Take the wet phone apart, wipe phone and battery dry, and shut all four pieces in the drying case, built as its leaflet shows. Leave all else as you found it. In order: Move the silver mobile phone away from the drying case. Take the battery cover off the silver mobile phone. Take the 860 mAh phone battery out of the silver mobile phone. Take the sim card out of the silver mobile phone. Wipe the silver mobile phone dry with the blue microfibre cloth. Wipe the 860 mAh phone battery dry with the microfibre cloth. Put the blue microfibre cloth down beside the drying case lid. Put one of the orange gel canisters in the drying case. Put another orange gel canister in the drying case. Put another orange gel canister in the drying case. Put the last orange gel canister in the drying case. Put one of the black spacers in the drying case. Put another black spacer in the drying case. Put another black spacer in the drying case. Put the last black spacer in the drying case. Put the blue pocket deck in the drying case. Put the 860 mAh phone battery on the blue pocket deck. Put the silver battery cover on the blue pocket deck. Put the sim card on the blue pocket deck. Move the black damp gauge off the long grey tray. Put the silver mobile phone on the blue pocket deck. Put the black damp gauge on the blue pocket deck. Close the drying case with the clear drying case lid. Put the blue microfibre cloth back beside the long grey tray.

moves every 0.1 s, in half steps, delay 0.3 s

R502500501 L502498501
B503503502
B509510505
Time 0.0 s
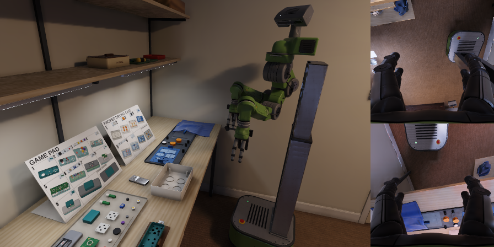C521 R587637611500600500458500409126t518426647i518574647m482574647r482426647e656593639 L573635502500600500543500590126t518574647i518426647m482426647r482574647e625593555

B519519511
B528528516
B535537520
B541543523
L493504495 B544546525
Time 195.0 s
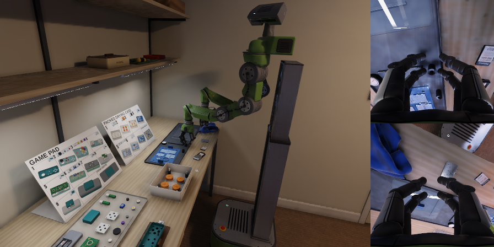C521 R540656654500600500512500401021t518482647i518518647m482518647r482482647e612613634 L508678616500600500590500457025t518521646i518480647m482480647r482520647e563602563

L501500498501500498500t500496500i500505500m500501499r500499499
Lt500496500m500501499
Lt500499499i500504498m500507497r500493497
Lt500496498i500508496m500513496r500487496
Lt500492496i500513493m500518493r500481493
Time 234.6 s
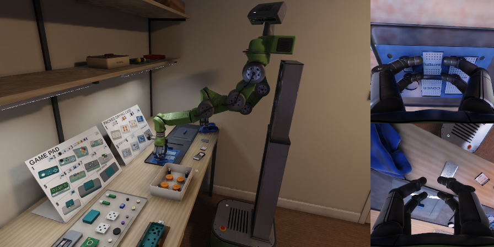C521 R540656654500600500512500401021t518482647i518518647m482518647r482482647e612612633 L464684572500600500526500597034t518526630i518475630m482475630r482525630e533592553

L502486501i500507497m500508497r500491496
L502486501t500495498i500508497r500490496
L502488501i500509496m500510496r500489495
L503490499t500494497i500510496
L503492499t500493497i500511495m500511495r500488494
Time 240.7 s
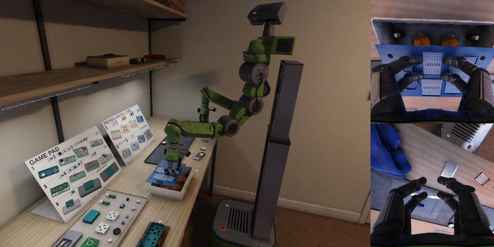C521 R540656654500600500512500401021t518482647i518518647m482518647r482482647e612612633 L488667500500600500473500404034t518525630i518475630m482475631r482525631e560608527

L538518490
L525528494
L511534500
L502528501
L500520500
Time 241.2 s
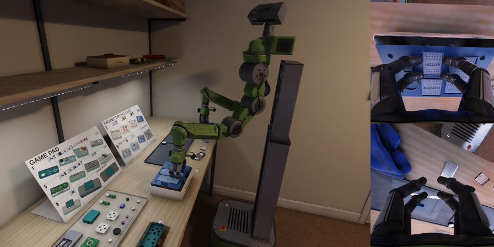C521 R540656654500600500512500401021t518482647i518518647m482518647r482482647e612612633 L496670498498600500473500404034t518525630i518475630m482475631r482525631e568611529

L502514501
L504514501
L502510501
L502506501
hold
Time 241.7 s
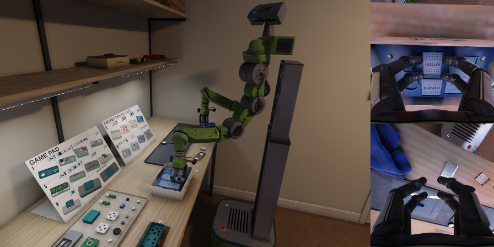C521 R539656654500600500512500401021t518482647i518518647m482518647r482482647e612612633 L496677498499600500473500404034t518525630i518475630m482475631r482525631e568612529

Li500515494r500482490
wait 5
Lt500495498i500508498m500509497r500490496
Lt500500501i500501500m500501500r500499500
Lt500501500i500499500m500499500r500501500
Lt500502500i500498500m500498500r500502500
Lt500503500i500497500m500497500r500503500
Lt500503500i500497500m500497500r500503500
Lt500503500
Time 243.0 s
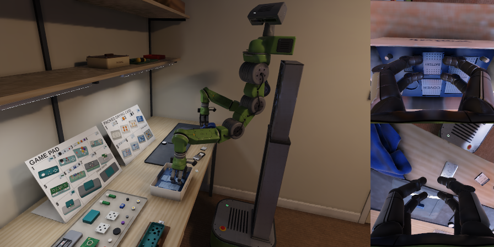C521 R540656654500600500512500401021t518482647i518518647m482518647r482482647e612612634 L496678498499600500473500404035t518526630i518475630m482475631r482525631e568612529

hold
L501484503t500502500
L500456506
L498438523500494500500t500499500
L495438549500482500500
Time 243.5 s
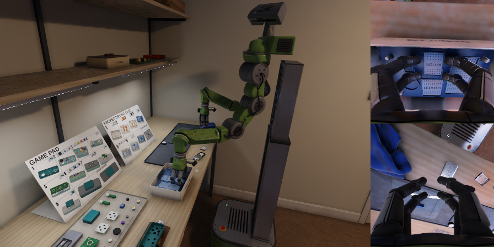C521 R540656654500600500512500401021t518482647i518518647m482518647r482482647e612612634 L496677498499600500473500404042t518529630i518472630m482472631r482528631e568612529

L490454579500468500500
L486480603503454499500
L487502619503446499500
L489510626503446499500
L500512625503448499500
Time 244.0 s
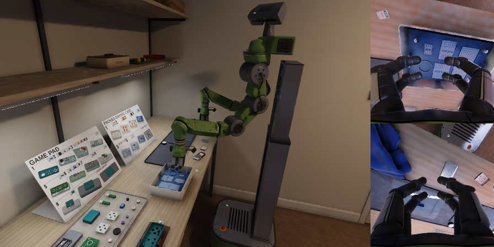C521 R540656654500600500512500401021t518482647i518518647m482518647r482482647e612612634 L494665514498600499494499400041t518529630i518472630m482472631r482528631e569609533

L515512624502450501500
L533512620502456501500
Re500498500 L550512616502460501500e533506516
L563512610503464499500
L573512605503468499500
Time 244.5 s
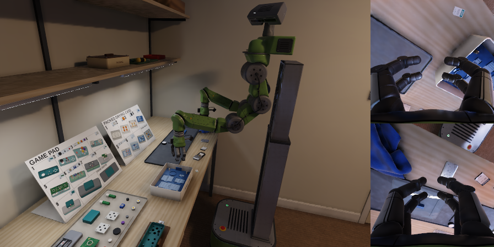C521 R539656654500600500512500401021t518482647i518518647m482518647r482482647e612612633 L495668546499600499539499408041t518529630i518472630m482472631r482528631e573608539

L576510602503470499500
L577510600503470499500
L579510599503470499500
L579510599503470499500
L579512599503470499500
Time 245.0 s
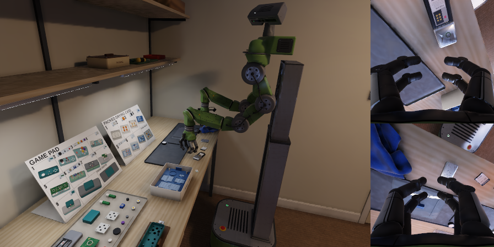C521 R540656654500600500512500401021t518482647i518518647m482518647r482482647e612611633 L513671573499600498564499423041t518529630i518472630m482472631r482528631e583608540

L579512601503470499500
L573514592503472499500
L561516577503476499500
L543518552503484499500
L523520525503492499500
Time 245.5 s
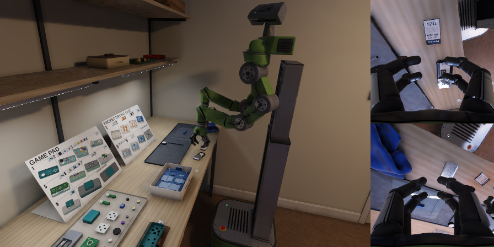C521 R540656654500600500512500401021t518482647i518518647m482518647r482482647e612611633 L533674599499600498582499443041t518529630i518472630m482472631r482528631e584606542

L508516507
L502508501
hold
L503500499502500501500
hold
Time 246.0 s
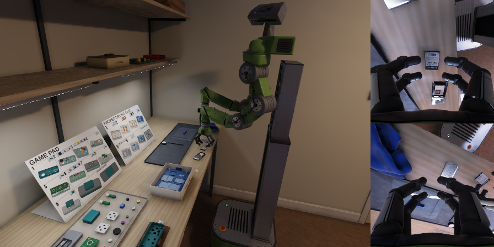C521 R540656654500600500512500401021t518482647i518518647m482518647r482482647e612611634 L538679606500600499586499449041t518529630i518472630m482472631r482528631e583607545

hold
L500498500
hold
hold
hold
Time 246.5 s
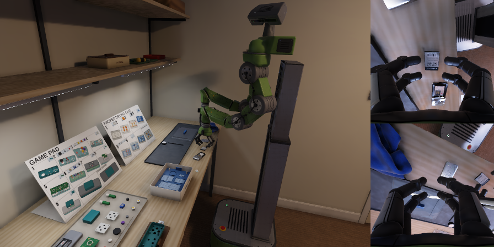C521 R540656654500600500512500401021t518482647i518518647m482518647r482482647e612611634 L539679606500600499586500449041t518529630i518472630m482472631r482528631e583607544

hold
hold
L503500497
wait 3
L501514498
L501530498500498500500
L501532498
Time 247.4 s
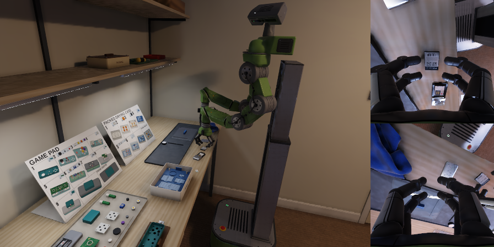C521 R540656654500600500512500401021t518482647i518518647m482518647r482482647e612611634 L539679606500600500586500449041t518529630i518472630m482472631r482528631e583607544

L503524499
L503516499502500501500
L503508499
hold
L503502499
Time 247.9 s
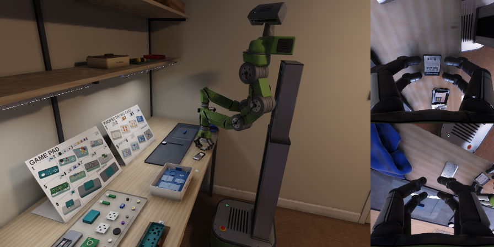C521 R540656654500600500512500401021t518482647i518518647m482518647r482482647e612611634 L539685606500600499587499450041t518529630i518472630m482472631r482528631e583608545

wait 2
Lt500494500i500505500m500505500r500495500
Lt500490500i500510500m500510500r500490500
Lt500498500i500503499m500503499r500497499
Lt500499499i500505498m500505498r500495498
Li500503498m500503498r500498498
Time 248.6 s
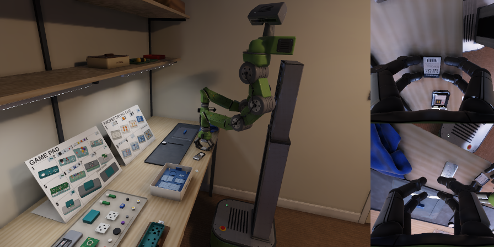C521 R540656654500600500512500401021t518482647i518518647m482518647r482482647e612611634 L538686606500600500587500450036t518526630i518474630m482474630r482526630e583609545

Lt500498499r500497499
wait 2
L501496498
L499490496
Re500498500 L491472484500504500500e505502491
L477460468500510500500t500497500i500504500m500504500r500496500
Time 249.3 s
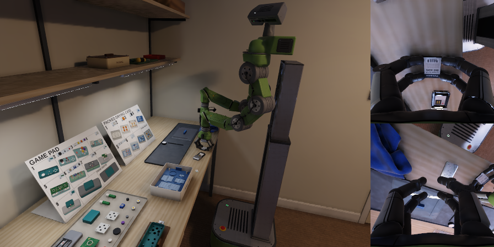C521 R540656654500600500512500401021t518482647i518518647m482518647r482482647e612611634 L539686606500600500587500450030t518523629i518477629m482478629r482523629e583609545

L454462439500518500500t500496499i500505499m500505499r500495499
L436474413500526500500i500506499m500506499r500494498
L427480401500528500500t500495498i500507497m500507497r500493497
L427482401499530502500i500508497m500508497r500492497
L425480403497530501500t500494497m500509496r500491496
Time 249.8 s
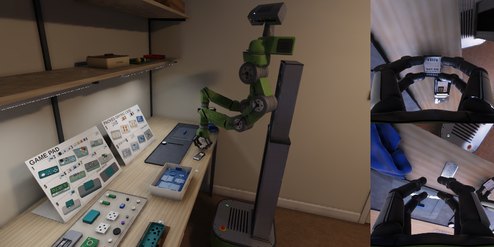C521 R540656654500600500512500401021t518482647i518518647m482518647r482482647e612611633 L531679596500600500582500442028t518522630i518478630m482478630r482522630e585608541

L425480403497530501500i500509496
L425480403497530501500
L428482400497530501500
L428480398497530501500
L434478395497532503500
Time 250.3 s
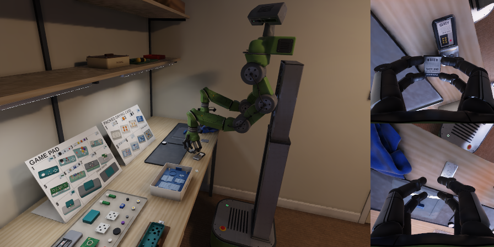C521 R540656654500600500512500401021t518482647i518518647m482518647r482482647e612611633 L512674571501600501563500422028t518522630i518478630m482478630r482522630e581608540

L444478390499538502500
L458478385499542502500
L477476381497544501500
L493476378497548501500
L506476377497552501500
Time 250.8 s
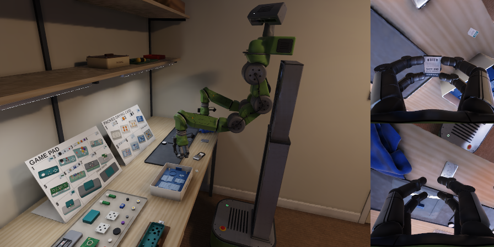C521 R540656654500600500512500401021t518482647i518518647m482518647r482482647e612611633 L495669543501600501536501407028t518522630i518478630m482478630r482522630e571608538

L516478378497552501500
L518482385497554501500
L518492396497554501500
L513516424497536501500
L508536454
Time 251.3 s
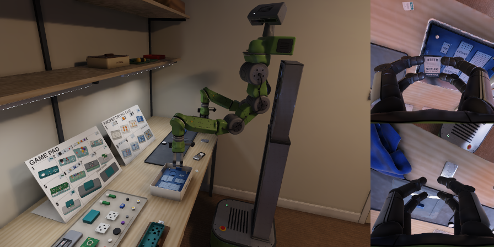C521 R540656654500600500512500401021t518482647i518518647m482518647r482482647e612611633 L495663512500600501493501400028t518522630i518478630m482478630r482522630e568608531

L505536481
L501526496498500499500
L502512501
hold
hold
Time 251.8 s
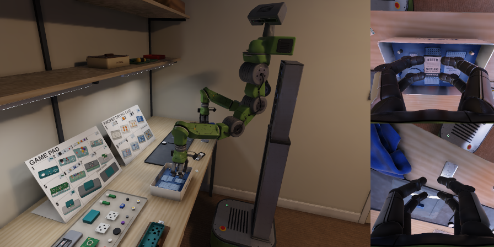C521 R539656654500600500512500401021t518482647i518518647m482518647r482482647e612611633 L497669497500600501472501404028t518522630i518478630m482478630r482522630e567610528

hold
hold
hold
L501498503
hold
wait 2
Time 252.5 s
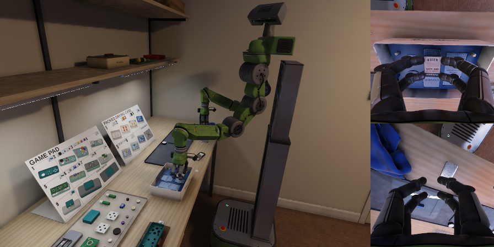C521 R540656654500600500512500401021t518482647i518518647m482518647r482482647e612611633 L497670497500600500472500404028t518522630i518478630m482478630r482522630e567610528

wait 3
L502518501
L504536499
L504536499
L503522499
L502512501
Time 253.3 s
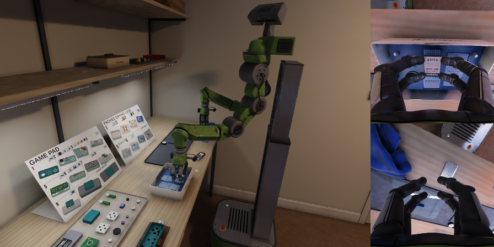C521 R540656654500600500512500401021t518482647i518518647m482518647r482482647e612611633 L497674498501600500472501404028t518522630i518478630m482478630r482522630e568611528

L504506501
hold
L502500501
hold
L502498501
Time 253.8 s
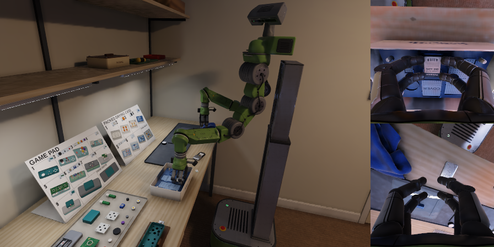C521 R540656654500600500512500401021t518482647i518518647m482518647r482482647e612611633 L497678497500600500472500404028t518522630i518478630m482478630r482522630e568612528

Lt500495498i500507497m500507497r500493497
Lt500498499i500503499m500503499r500498499
L502496501t500501500i500499500m500499500r500501500
Lt500502500
R501498504 Lt500503500i500497500m500497500r500502500
R488498528 Lt500505500i500494500m500494500r500505500
R476500555 L502494501
R473500582 L501472503
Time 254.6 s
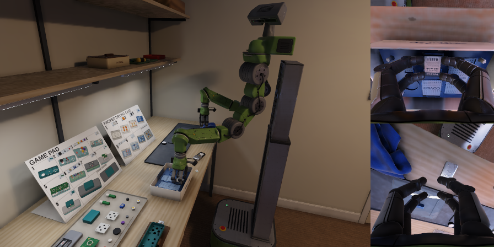C521 R539656654500600500512500401021t518482647i518518647m482518647r482482647e612611634 L497677498500600500472500404031t518524630i518477630m482477630r482523630e568611528

R480500597 L500448513
R501498604 L494446547
R522498604 L488460585
R543498598 L485482612
R554498592 L484498622
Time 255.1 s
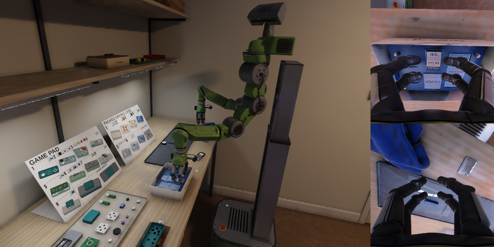C521 R534656675500600500512500401021t518482647i518518647m482518647r482482647e601609640 L496669501500600500472500404040t518528630i518472630m482472630r482527630e568610530

R556500580 L489506626
R550498567 L495506626
R538498548 L508508626502500501500
R525498530 L521508625
R514500514 L538508620
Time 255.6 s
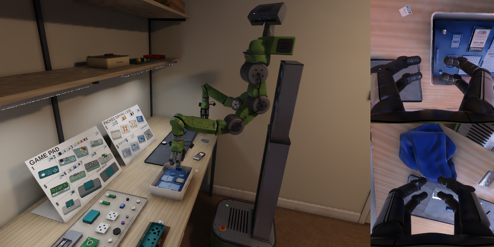C521 R546656698500600500512500401021t518482647i518518647m482518647r482482647e602608646 L493668532500600499472499404040t518528630i518472630m482472630r482527630e570609537

R507498505 L549506618
R503498499 L557506614
L562508612
L562508612
L562508612
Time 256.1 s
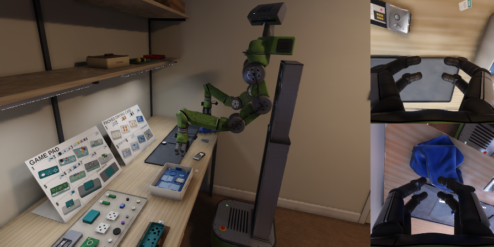C521 R550656702500600500512500401021t518482647i518518647m482518647r482482647e602608647 L503670564500600499472499404040t518528630i518472630m482472630r482527630e577609541

L562506612
L562506612
L560506611
L562506612
L562506612
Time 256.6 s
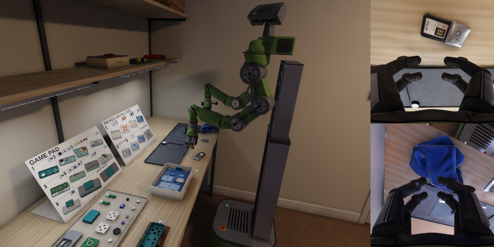C521 R550656702500600500512500401021t518482647i518518647m482518647r482482647e602608647 L518672593499600499472499404040t518528630i518472630m482472630r482527630e579608545

L562506612
L562506612
L561506609
L553510596
L543514575
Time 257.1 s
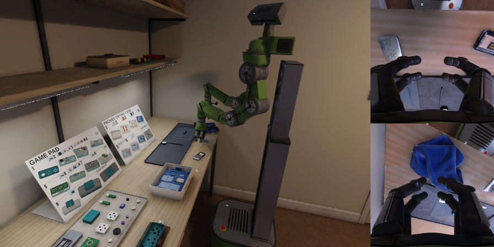C521 R550656702500600500512500401021t518482647i518518647m482518647r482482647e602608647 L534674623499600499472499404040t518528630i518472630m482472630r482527630e575606558

L526518546
L511518517
L504512501
hold
hold
